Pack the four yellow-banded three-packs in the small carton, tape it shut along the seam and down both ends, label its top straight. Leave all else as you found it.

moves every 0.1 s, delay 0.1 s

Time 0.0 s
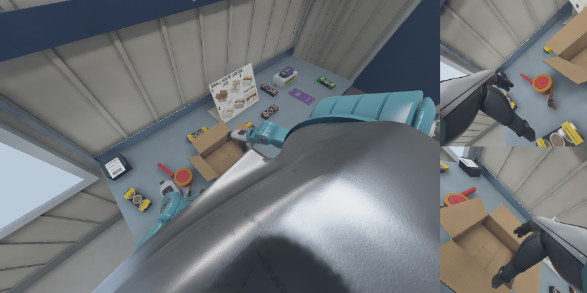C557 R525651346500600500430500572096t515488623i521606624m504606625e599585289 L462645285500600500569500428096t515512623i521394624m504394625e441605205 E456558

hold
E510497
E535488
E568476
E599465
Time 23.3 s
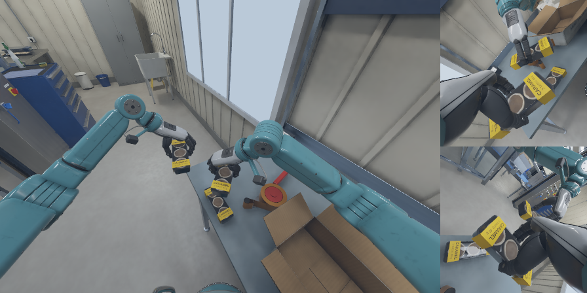C542 R508600328506598520404500526052t515510624i521577625m505577625e588581286 L468595346500600500403500474052t515488624i521422625m504421625e409572287 E500542

Rt502531494i499481496 B491497473
Rt502529495i499482496m500490498 B488496462
B484494452
Rt502528496i499483497m500491498 B481493444
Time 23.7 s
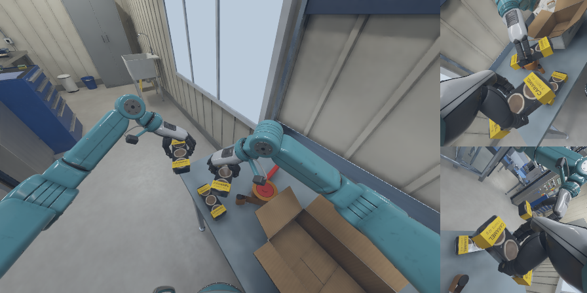C542 R508600328506598520404500526052t515510624i521577625m504577625e588581286 L468595346500600500403500474052t515488624i521422625m504421625e409572286 E500542

B479492437
Rt502530494i499482496m500490497 L500499499 B477492432
Rt503534493i500479495m500488497 B476492427
Rt503538491i500476494m501487496 B475492424
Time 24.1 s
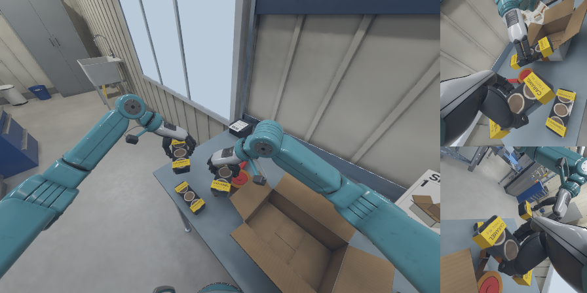C542 R508600328506598520404500526052t515510625i521577625m504578625e588581286 L467595346500600500403500474052t515488624i521422625m504421625e409572286 E500542

Rt503541489i500474493m501486496 B474491423
Ri499474493 B474491424
Rt503540490 B476492427
Rt503538491i499476494 B477493431
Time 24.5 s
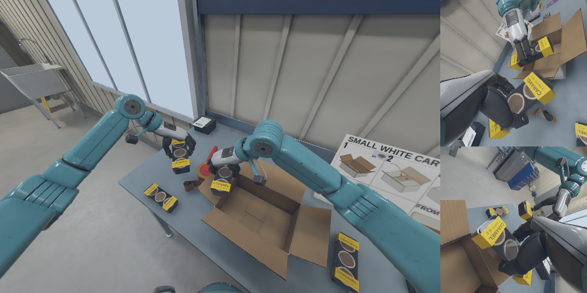C542 R508600328506598520404500526052t515511624i522577625m505578625e588581286 L467595346500600500403500474052t515488624i521422625m504421625e409572287 E500542

Rt503534493i499478495m500488497 B479493436
Rt502531494i499480495m500489497 B481493443
Rt502528495i499482496m500490497 B484494452
Rt502527496i499483497m500491498 B487495461
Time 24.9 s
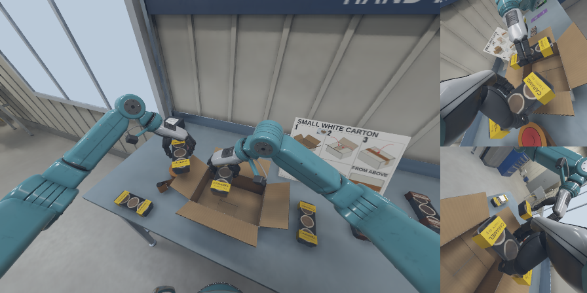C542 R508600328506598520404500526052t515510625i521577625m504577625e588581286 L467595346500600500403500474052t515488624i521422625m504421625e409572287 E500542

Rt502526496 B491496471
Rt502527496 B495498482
Rt502533493i500480495m500489497
Rt503538491i500476494m500487497
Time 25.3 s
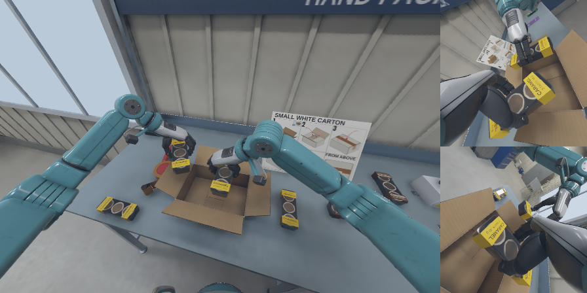C542 R508600328506598520404500526052t515510625i521577625m504577625e588581286 L467595346500600500403500474052t515488624i521422625m504421625e408572287 E500542

Rt503541489i499474493m500486496
Rt503542489i499474493
Rt503540490
Rt503538491i500475494
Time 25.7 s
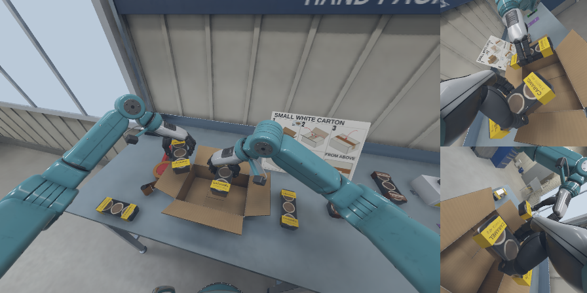C542 R508600328506598520404500526052t515511624i520577625m504577625e588581286 L467595346500600500403500474052t515488624i521422625m504421625e409572287 E500542

Rt502535492i500477495m501488497
Rt502532493i499480495m501489497
Rt501529495i499481496m501490498
Rt501528495i499482496
Rt501527496i500483497m500491498
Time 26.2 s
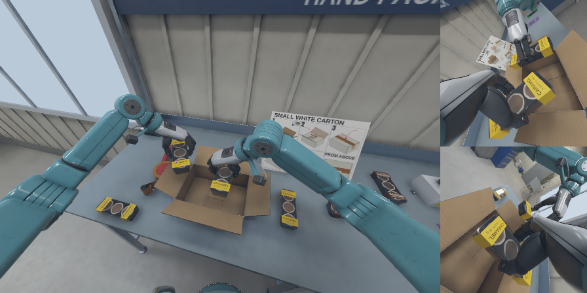C542 R508600328506598520404500526052t515510625i521577625m504577625e588581286 L467595346500600500403500474052t515488624i521422625m504421625e409572286 E500542

R501508500
R503521500t502529495i500482496
R505532500500499500500t502533493i499479495m500489497
R506536500t503538491i499476494m500487496
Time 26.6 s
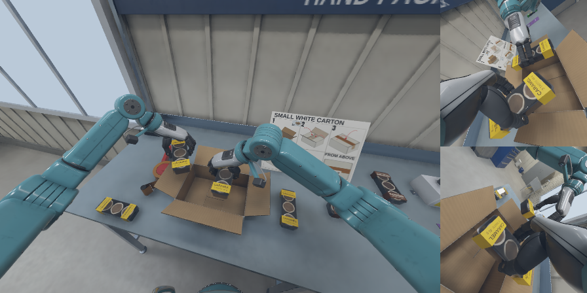C542 R508604328506598520404500526052t515510624i521577625m504578625e589583284 L467595346500600500403500474052t515488624i521422625m504421625e409572286 E500542

R505528500500499501500t503540490i499475493m500486496
R502514500t503541490
Rt503540490
Rt503538491i499476494
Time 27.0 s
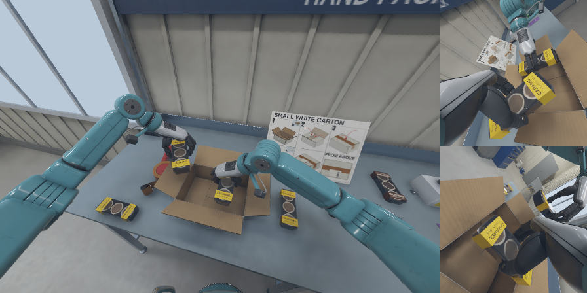C542 R510615328505598520403500525052t515510624i521577625m504577625e591587280 L467595346500600500403500474052t515488624i521422625m504421625e409572286 E500542

R500499500t502536492i499478495m501488497
Rt502533493i500479495m501489497
Rt502532494i500480496
R500507500t502530495i500481496m500490498
R501519500500500499500
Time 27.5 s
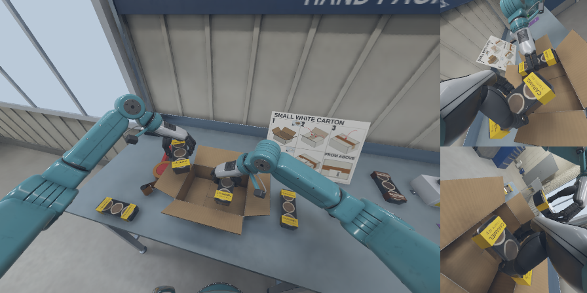C542 R510615328505598520403500525052t515510625i521577625m504577625e591587280 L467595346500600500403500474052t515488624i521422625m504421625e409572287 E500542

R501530500
R501533501
R500534500500499500500t502533493i499480495m500489497
R500533500t502536492i499478495m500488497
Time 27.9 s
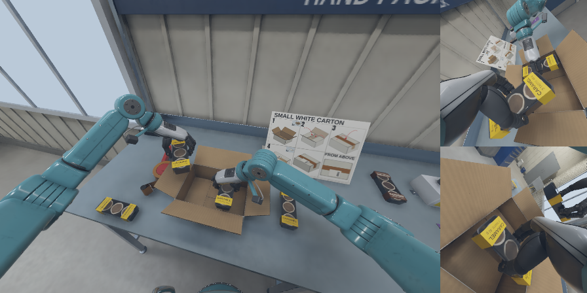C542 R510626328506598520403501525052t515510625i522577625m504577625e591590277 L467595346500600500403500474052t515488624i521422625m504421625e409572287 E500542

R500533499t503538491i499477494m500487496
R500530499t503539491i499476494
R500525500
R500518500t503538491
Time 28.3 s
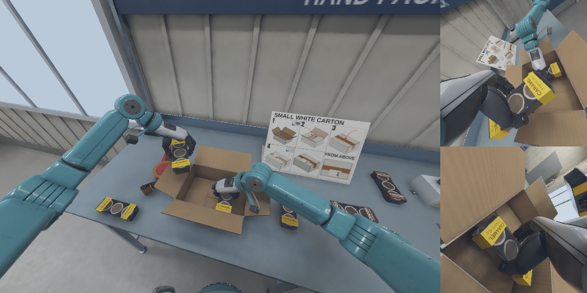C542 R510640328506598520403501524052t515510624i521577625m504577625e589594273 L467595346500600500403500474052t515488624i521422625m504421625e409572287 E500542

R500511500t503536492i499477494m501488497
Rt503535493i499478495
Rt502533493i499479495m501489497
Ri499480495
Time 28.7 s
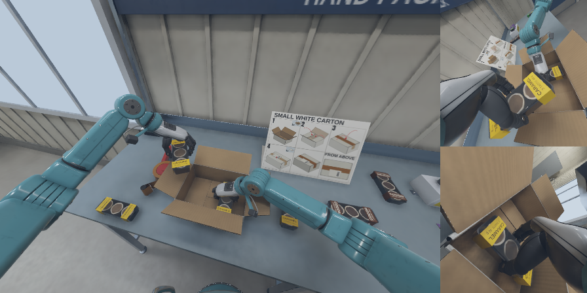C542 R510645328506598520403501524052t515510625i521577625m504577625e588595272 L467595346500600500403500474052t515488624i521422625m504421625e409572287 E500542

Rt502532494
Rt501524496i500485497m500492498
Rt500508500i500495500m500497500
Rt500499500i500501500m500501500
Rt500499500i500501500m500501500
Rt500499500i500502500m500502500
Rt500499500i500502500m500502500
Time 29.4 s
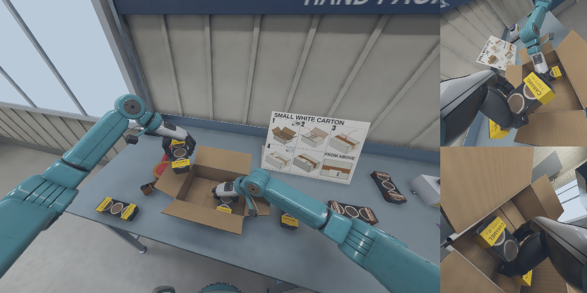C542 R510645328506598520403501524057t515507624i521579625m504579626e588596272 L467595346500600500403500474052t515488624i521422625m504421625e409572287 E500542

Rt500496500i500506500m500506500
Rt500493500i500511500m500511500
Rt500493500i500512500m500512500
Rt500496500
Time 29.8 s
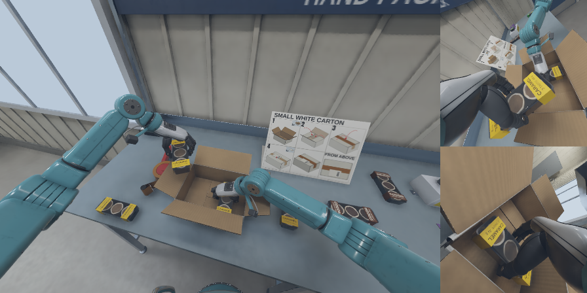C542 R510645328506598520403501524070t515502625i521587626m504587626e589595272 L467595346500600500403500474052t515488624i521422625m504421625e409572286 E500542

hold
hold
R500498500
R500486500t500501500
R500471500
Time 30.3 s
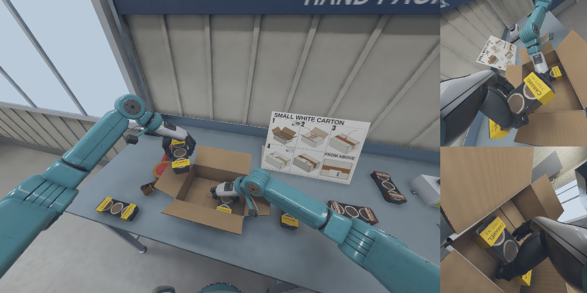C542 R510645328506598520403501524078t515500625i521593626m504593626e589595272 L467595346500600500403500474052t515488624i521422625m504421625e409572287 E500542

R500458500
R500450500
R500446501
R500445500
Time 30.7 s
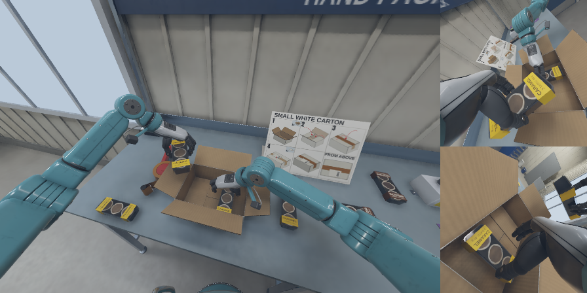C542 R510629328505598520403500524078t515500625i521593626m504593626e591591276 L467595346500600500403500474052t515488624i521422625m504421625e409572287 E500542

R501444500499500500500
R505445500
R518453498497501501500
R534463496496501501500
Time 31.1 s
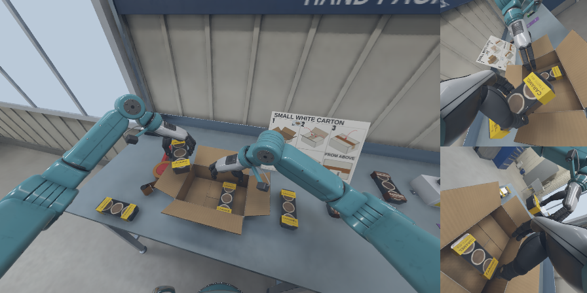C542 R511605328505598520403500524078t515500625i521593626m504593626e591583283 L467595346500600500403500474052t515488624i521422625m504421625e409572286 E500542

R547476494496501501500
R554486493495501501500
R557494493495501501500
R557498493495501501500
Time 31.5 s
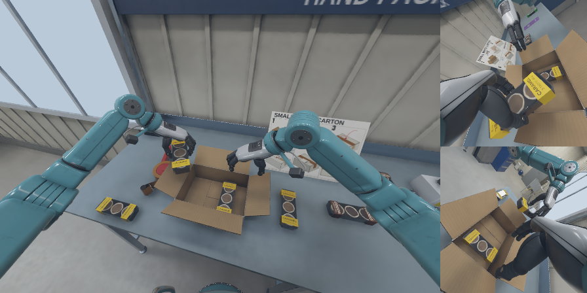C542 R529594325504599514403500526078t515500625i521593626m504593626e604577280 L467595346500600500403500474052t515488624i521422625m504421625e409572286 E500542

R557503493495502501500
R556506493495502501500
R556510493495501501500
R553515494495501501500
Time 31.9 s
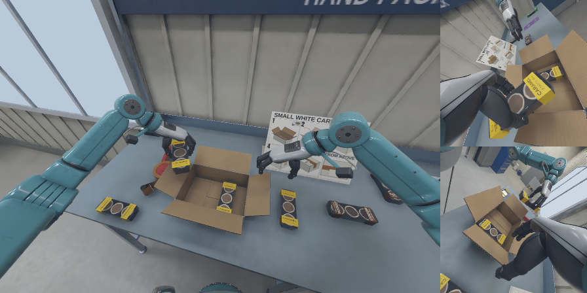C542 R552594322502600508404500528078t515500625i521593626m504593626e620573266 L467595346500600500403500474052t515488624i521422625m504421625e409572286 E500542

R546527495496501501500
R537539496496501501500
R523549497
R511554498
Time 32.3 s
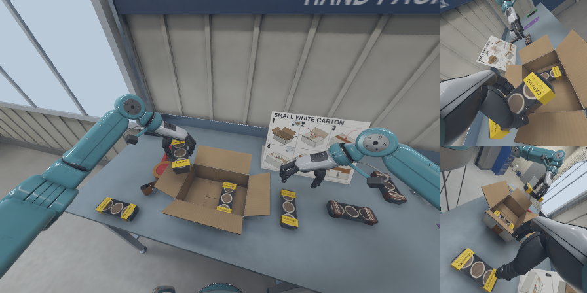C542 R572605319500600502404499529078t515500625i521593626m504593626e628570253 L467595346500600500403500474052t515488624i521422625m504421625e409572287 E500542

R504556499
R501553500499501499500
R500534500
R500512500500500500500
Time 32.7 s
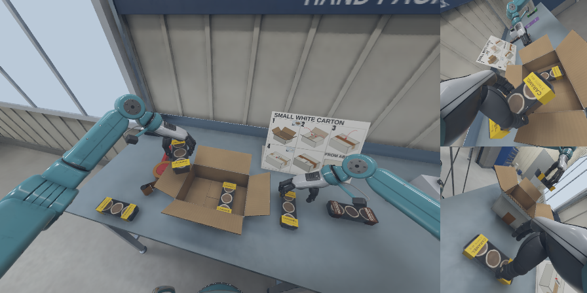C542 R575628319500600500404500530078t515500625i521593626m504593626e626577249 L467595346500600500403500474052t515488624i521422625m504421625e409572287 E500542

hold
R500499500
R500500500
R500507500
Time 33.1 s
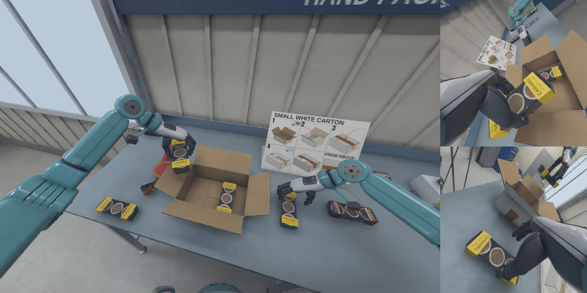C542 R575631319500600500404500530078t515500625i521593626m504593626e625578249 L467595346500600500403500474052t515488624i521422625m504421625e409572287 E500542

R499520500
R499530500500499500500
R499531500
R499526500
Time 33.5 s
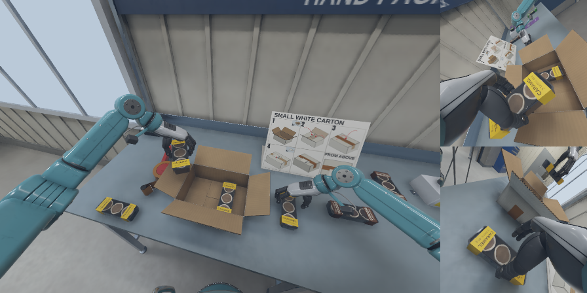C542 R575640319500600500404500529078t515500625i521593626m504593626e623581249 L467595346500600500403500474052t515488624i521422625m504421625e409572287 E500542

R499520500
R500513500
hold
hold
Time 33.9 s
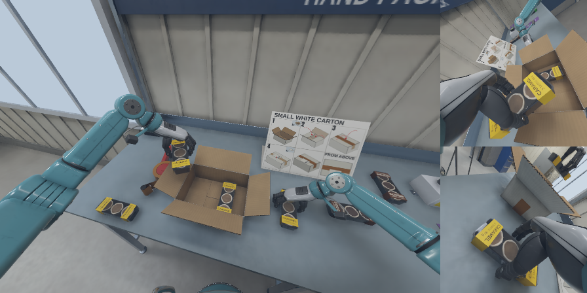C542 R574647319500600500404500529078t515500625i521593626m504593626e620585249 L467595346500600500403500474052t515488624i521422625m504421625e409572287 E500542

hold
Rt500505500i500495500m500495500
Rt500510500i500489500m500489500
Rt500511500i500489500m500488500
Rt500511500i500489500m500488500
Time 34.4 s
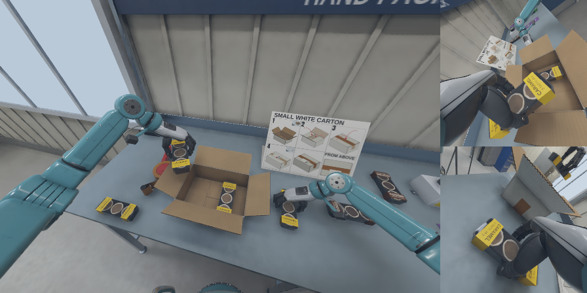C542 R574647319500600500404500529064t515507625i521585626m504586626e620585249 L467595346500600500403500474052t515488624i521422625m504421625e409572287 E500542

Rt500510500i500495500m500495500
Rt500499500i500499500m500500499
Rt501516498i500491498m500495498
Rt502532493i499479496m500489497 Lt503468493i499521495
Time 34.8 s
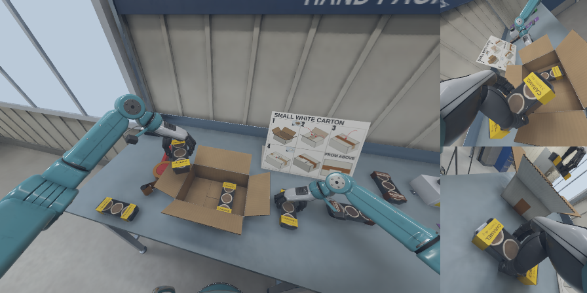C542 R574647319500600500404500529056t515510625i521581626m504581625e620585249 L467595346500600500403500474052t515488624i521422625m504421625e409572287 E500542

Rt504544487i499472493m500485496
hold
R500491500t504544486i499469492m500482496 L490496500t503467493m501511498
R500474500 L473490500
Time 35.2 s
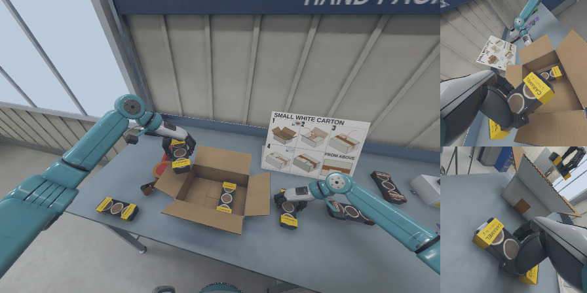C542 R574647319500600500404500529052t515513624i521580625m504580625e620585249 L467595346500600500403500474052t516488624i520422625m504421625e409572286 E500542

R499460499t503542487i500470493 L460485500
R497454496t503539489i500473494m501485497 L456484500
R494453490t502534491i500477495m501487497 L457484499
R491453484t501529494i500480497m500488498 L457484499
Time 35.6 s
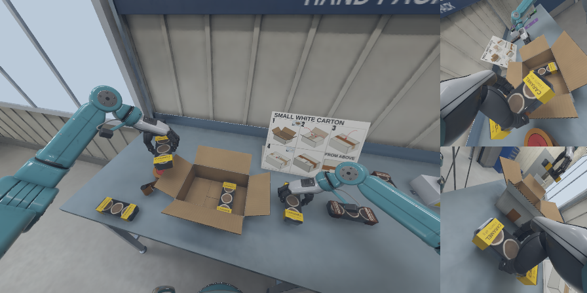C542 R574630318500600500404500529052t515513625i521579625m504579625e625579249 L451589346500600500403500474052t516488624i520422625m504421625e402569284 E500542

R487453479t501526495i500483497m500490498 L466488500
R484452477t501524496i499484498 L483494500
R481453477500499500500t501523496i499485498m500491498
R478455477t501526495i499483497m500490498 Lt501468493
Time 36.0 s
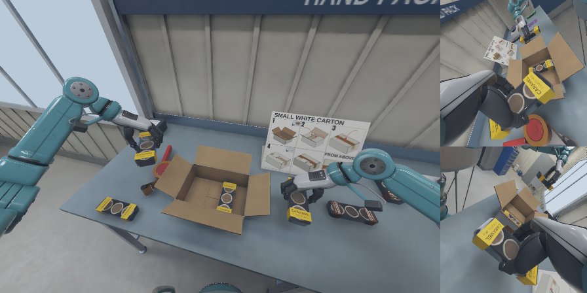C542 R568610309500600500404500529052t515512625i521579625m504579626e631570246 L440585346500600500403500474052t516488624i520422625m504421625e397565281 E500542

R470460480t502534492i500478495m500487497
R461467485499499501500t503540489i500473494m501485496
R453476492t503543487i500472493m501484496
R448485499i499472493
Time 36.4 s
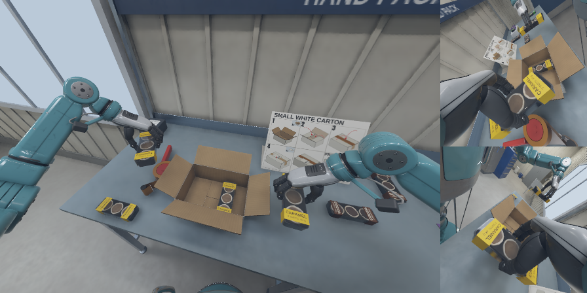C542 R554595302500600500404500528052t515512624i522579625m504579625e630568251 L440585346500600500403500474052t515488624i520422625m504421625e397565281 E500542

R445493505t503541488i498473493
R444498509500499500500t503539489i498475494m500485496
R446502513t503535492i499477495m500486497
R448506517500499501500t503531493i500480496m500488497
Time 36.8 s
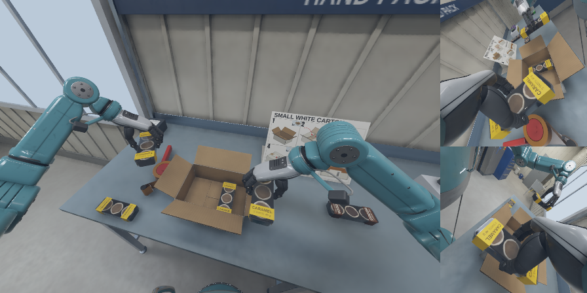C542 R531592304501600500404501527052t515513624i521579625m505579625e614576271 L440585346500600500403500474052t515488624i520422625m504421625e397565281 E500542

R450511521t502528494i500481496m500489497
R453516524t502526495i500483497m500490498
R456520527t502525496i499484497
R459524530t502528495i499483497
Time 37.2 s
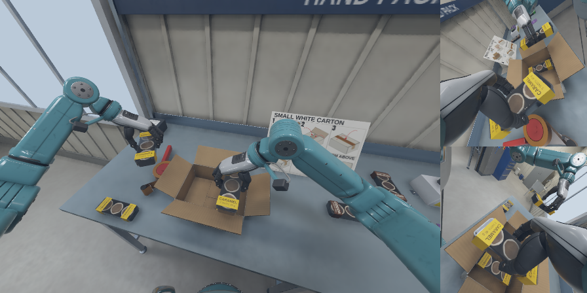C542 R510597313500600499403500526052t515512624i521579625m504579625e595580283 L440585346500600500403500474052t515488624i520422625m504421625e397565281 E500542

R461526532t502531493i499481496m500489497
R463527532501499500500t503536491i500478495m500487497
R464528533t503540489i500475494m500486496
R465529534t503542488i499473493m500485496
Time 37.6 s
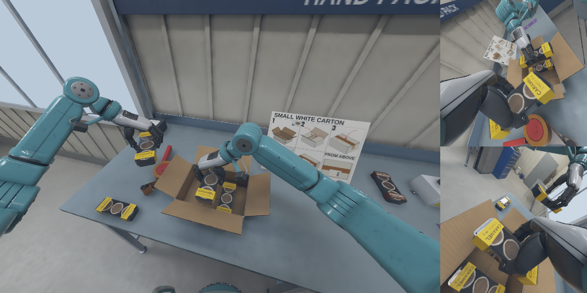C542 R494608326501600499403501525052t515512624i521578625m504579625e578582289 L440585346500600500403500474052t515488624i520422625m504421625e397565281 E500542

R473523526
R487512513t503540489i499475494
Rt503537491i500476495m501486497
R502501501t503534492i500478495m501488497
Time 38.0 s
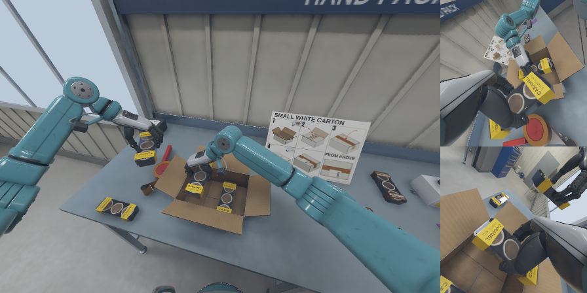C542 R485615334501600499403501525052t515512624i521578625m504579625e566581291 L440585346500600500403500474052t515488624i520422625m504421625e397565281 E500542

Rt503531493i499480496
R501503501t502528495i499483497m500490498
R502513500501500501500t502527495
R503525500
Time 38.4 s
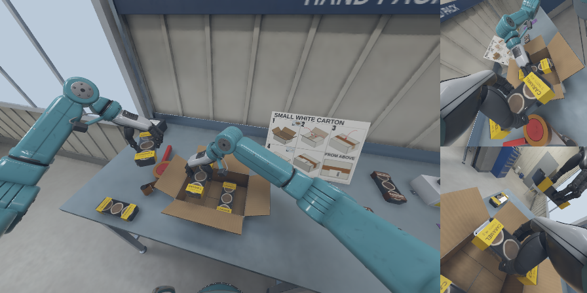C542 R485616335500600500403500525052t515512624i521579625m504579625e566581291 L440585346500600500403500474052t515488624i520422625m504421625e397565281 E500542

R502532500501500500500
R501534500t502532493i499480496m500488497
R500535500t503536491i499477495m500487497
R500534500t503538491i500476495m500486497 Lt500468493
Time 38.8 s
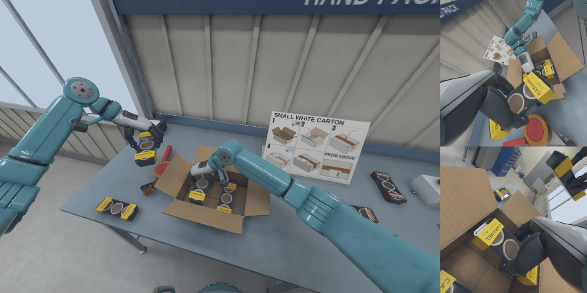C542 R486630335500600501403500525052t515512624i521579625m504579625e566586287 L440585346500600500403500474052t515488624i520422625m504421625e397565281 E500542

R500531500t503538490
R500528500
R500522500t503536491i499477495m500487497
R500515500
